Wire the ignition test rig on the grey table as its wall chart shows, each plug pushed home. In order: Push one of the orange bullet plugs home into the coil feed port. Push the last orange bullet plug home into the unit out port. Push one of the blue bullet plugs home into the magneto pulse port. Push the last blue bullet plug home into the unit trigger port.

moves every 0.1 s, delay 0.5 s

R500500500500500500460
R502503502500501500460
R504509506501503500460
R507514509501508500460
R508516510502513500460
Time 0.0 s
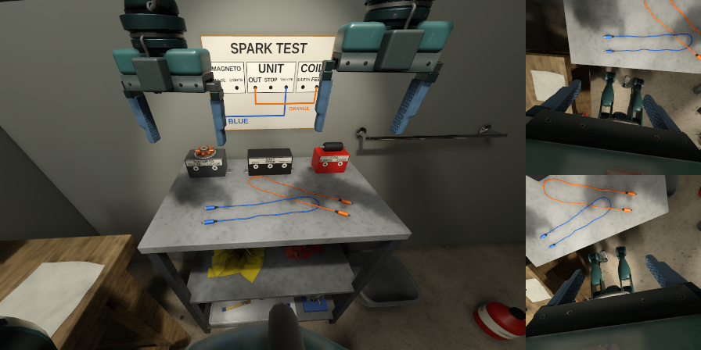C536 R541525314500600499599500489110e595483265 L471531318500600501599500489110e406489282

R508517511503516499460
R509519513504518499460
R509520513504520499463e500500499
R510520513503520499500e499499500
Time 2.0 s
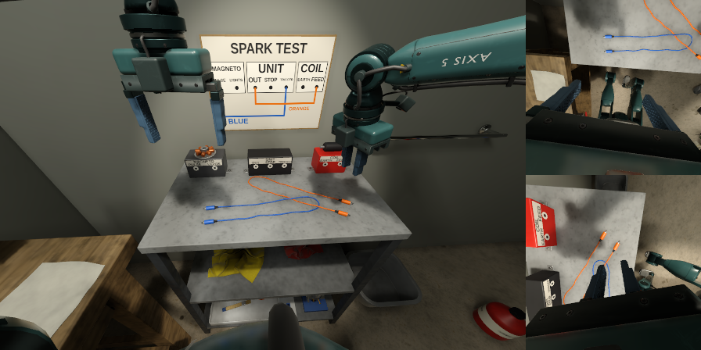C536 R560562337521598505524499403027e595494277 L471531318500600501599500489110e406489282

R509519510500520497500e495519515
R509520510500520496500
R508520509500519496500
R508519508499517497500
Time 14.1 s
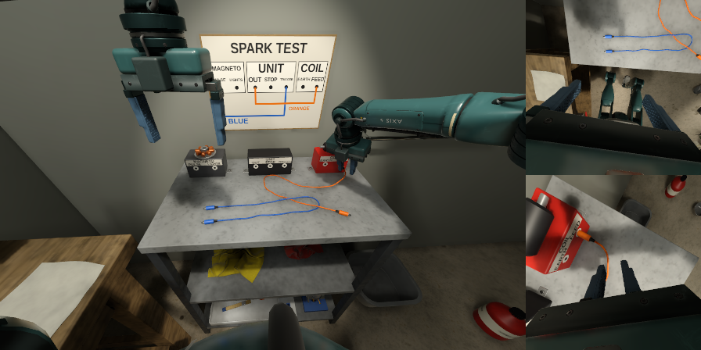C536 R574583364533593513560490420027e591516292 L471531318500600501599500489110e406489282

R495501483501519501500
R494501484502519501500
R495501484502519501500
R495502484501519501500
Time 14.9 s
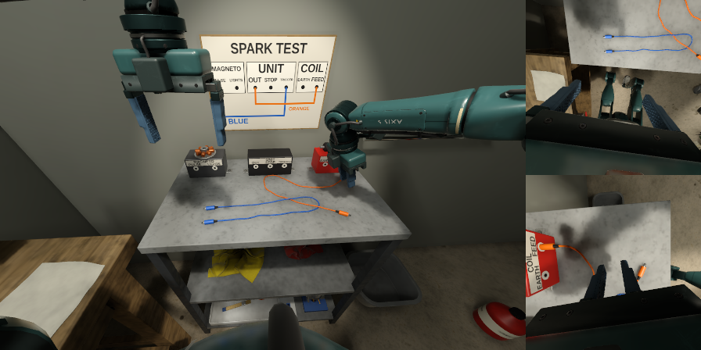C536 R570583351535594500512496401027e591512291 L471531318500600501599500489110e406489282

R496504486501516500500
R496505487500513500500e499497499
R496507489500509500500
R496509491
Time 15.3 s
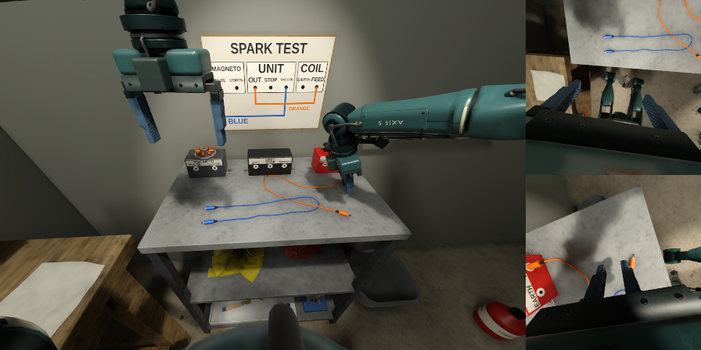C536 R567584343533594492481498402027e591512290 L471531318500600501599500489110e406489283

R498511494500501500500
R499508497
hold
hold
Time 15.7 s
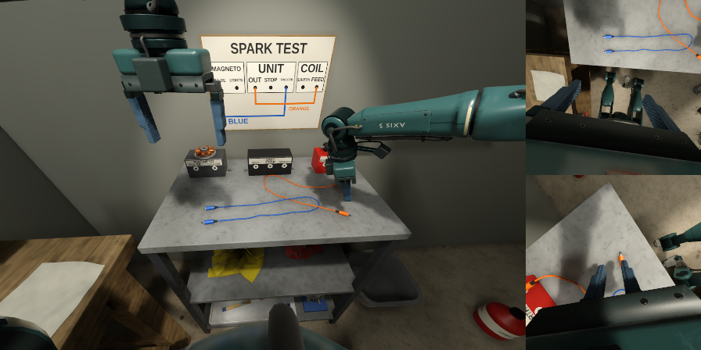C536 R565587338532594487462500407027e591511290 L471531318500600501599500489110e406489282

R500506499
R501513499
R501519499
R500520499e503514504
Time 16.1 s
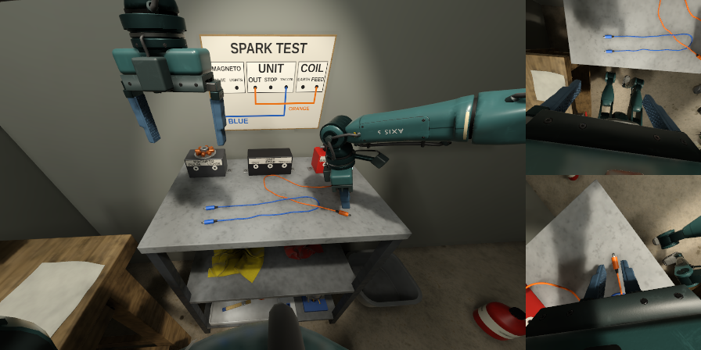C536 R564590336532594487461500408027e592512290 L471531318500600501599500489110e406489282

R500517499e504514503
R501514499e505514502
R500509500e502508501
R500504500
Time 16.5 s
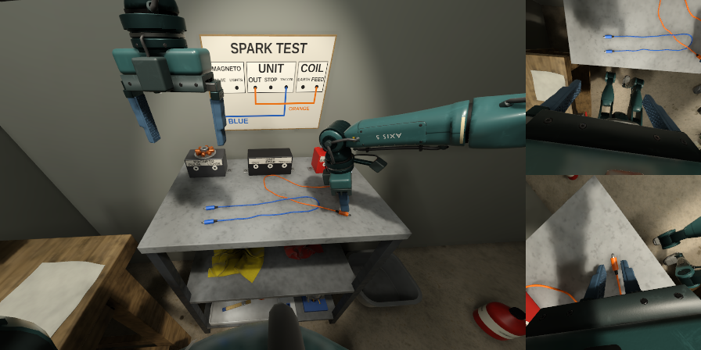C536 R565595336532594486461500408027e592514291 L471531318500600501599500489110e406489282

hold
R500500500
R500500500500501500473
hold
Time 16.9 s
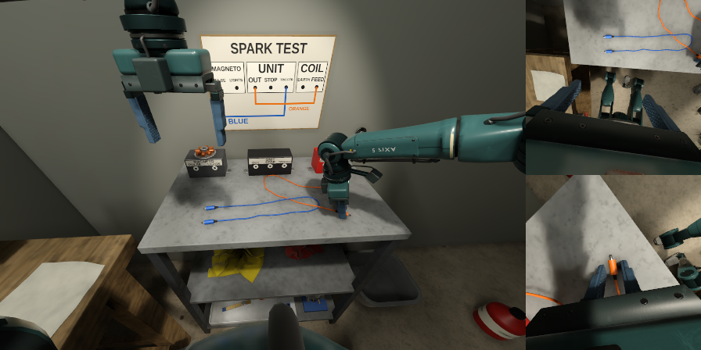C536 R565600336531594487461500408027e593519292 L471531318500600501599500489110e406489282

R500500500500500500500
hold
hold
hold
hold
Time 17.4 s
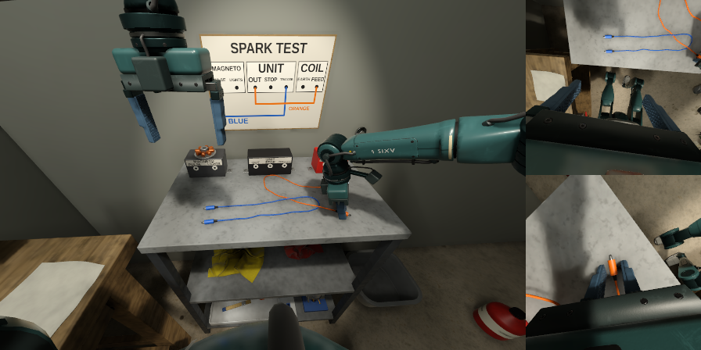C536 R565600336531594486461500408014e593519292 L471531318500600501599500489110e406489282

hold
R499494500500498500500
R498487501501496500500
R496482503501491500500
R494481505501486499500
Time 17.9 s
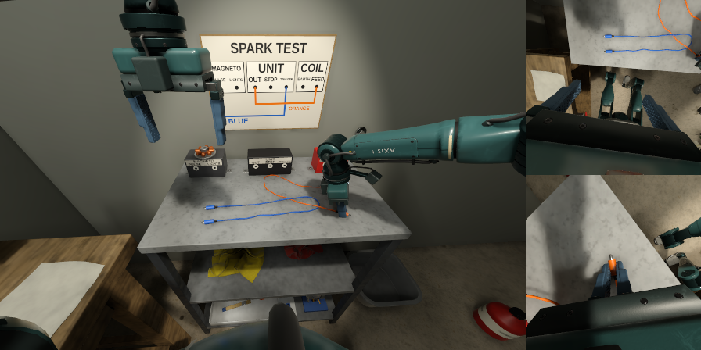C536 R565600336531594486461500408011e593519292 L471531318500600501599500489110e406489282

R489482507501483499500
R484484509502482500500
R482488511502481500500
R480491512502481500500
R478494512502480500500
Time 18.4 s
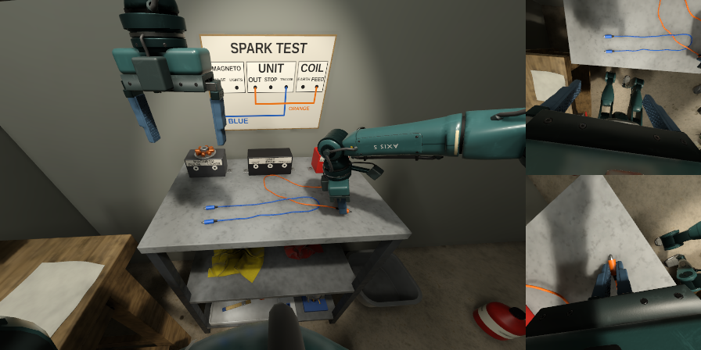C536 R563594337533594492473501404011e593516291 L471531318500600501599500489110e406489282

R478497512502481500500
R478499512502481500500
R477500513502481500500
R477500513502480500500
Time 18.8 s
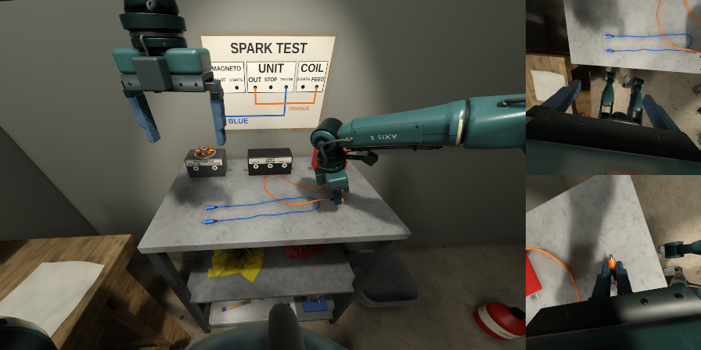C536 R556588341534594504500504400011e589513292 L471531318500600501599500489110e406489282

R477501512501481501500
R477501512501481501500
R477501512502481501500
R476500512502480501500
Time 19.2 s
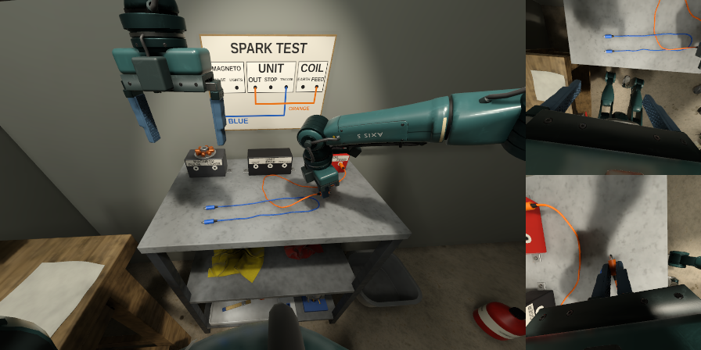C536 R547588347532594515528506404011e585513294 L471531318500600501599500489110e406489282

R476500511502480501500e491501503
R477500511502481501500
R477500512502481501500
R476501512501481502500
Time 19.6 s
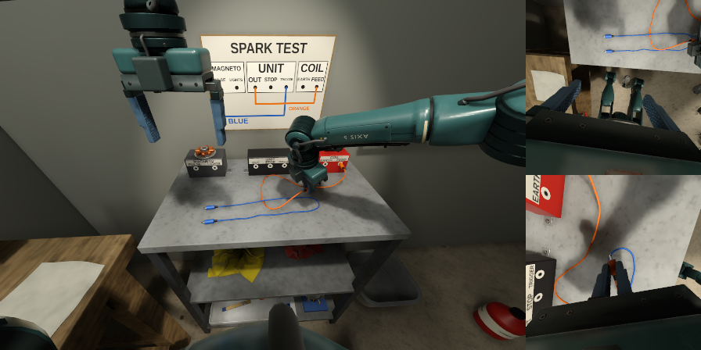C536 R537588352525593525554508416011e581515296 L471531318500600501599500489110e406489282

R476501511501481502500
R476500511501481502500
R476500511501481501500
R476500510501481501500
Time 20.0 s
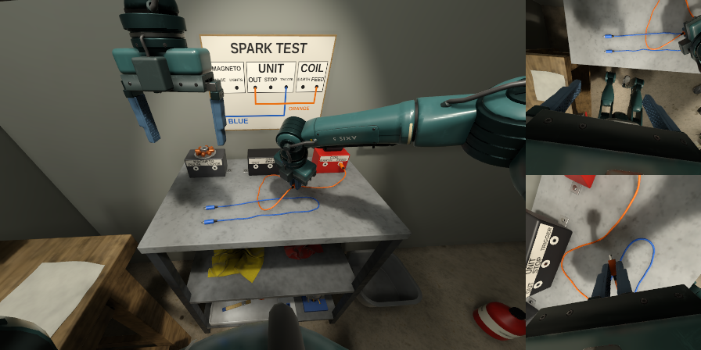C536 R529588357517593533573511432011e577516297 L471531318500600501599500489110e406489282

R476501510501481502500
R477500511501480502500
R477501511501481502500
R479501511501482502500
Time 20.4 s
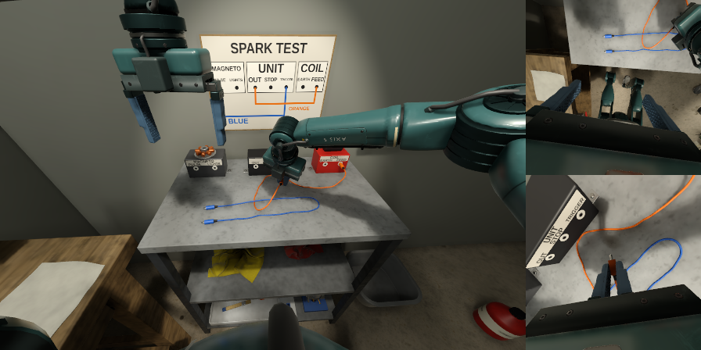C536 R518588362504593537588513455011e574520299 L471531318500600501599500489110e406489282

R480502511501484502500
R482502513500488501500
R483503514500493500500
R487504513500497500500
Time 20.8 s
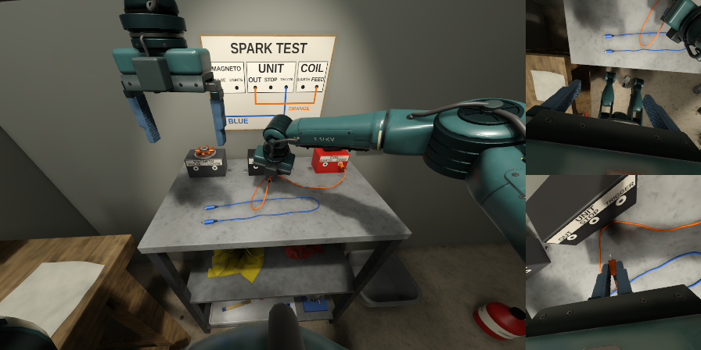C536 R507588367490592537598516485011e570524301 L471531318500600501599500489110e406489282

R493504512501499500500
R498502508
hold
R500500500
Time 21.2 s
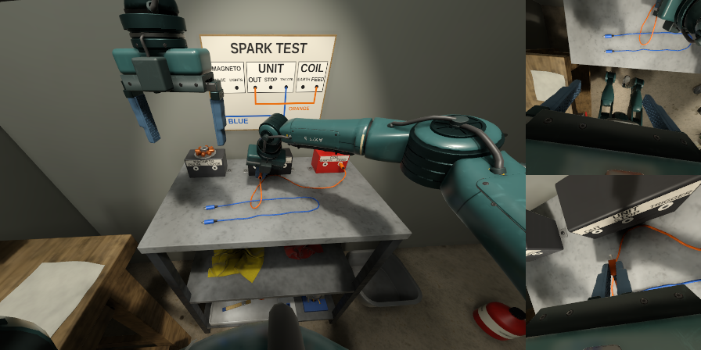C536 R499589372482592534598518503011e563530302 L471531318500600501599500489110e406489282

hold
hold
R500500502
R501500504
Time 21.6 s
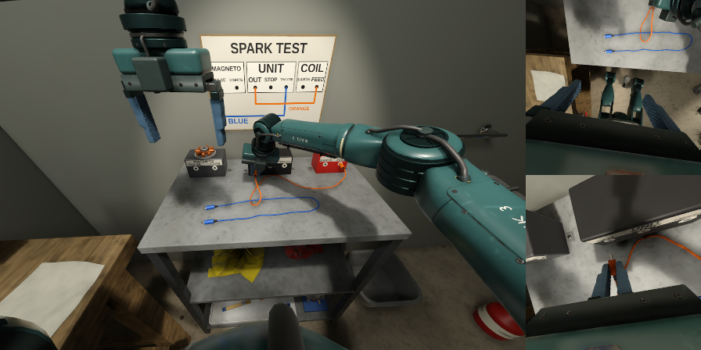C536 R498591376482592535598518504011e558532303 L471531318500600501599500489110e406489282

R501500505
R500501505
R500501505
R501501505500499500500
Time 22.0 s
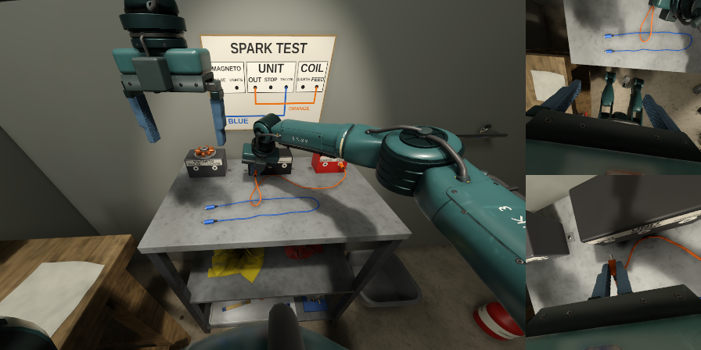C536 R498591376482592535598518504011e558532303 L471531318500600501599500489110e406489282

R501500506
R500500505
R500500505
R500500505
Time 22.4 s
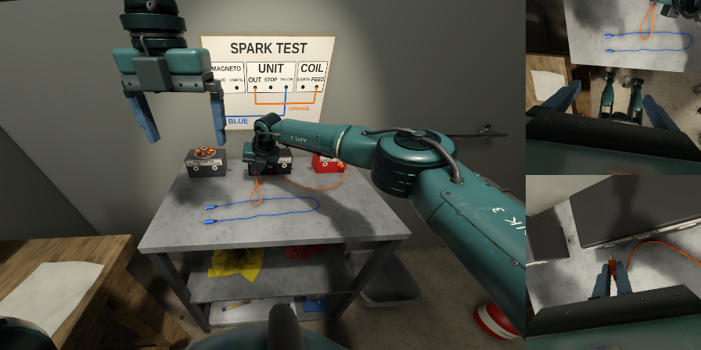C536 R498591378482592535598518504011e556533303 L471531318500600501599500489110e406489282

R500500505
R499500505
R499500506
R500500507
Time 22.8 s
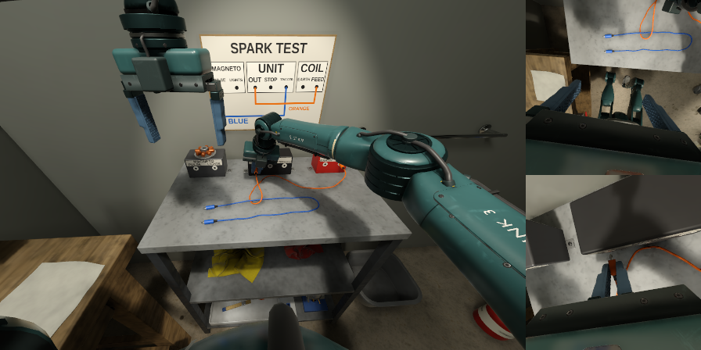C536 R498591381481592534598518505011e554534303 L471531318500600501599500489110e406489282

R500500508
R500500509
R499500510
R499500511
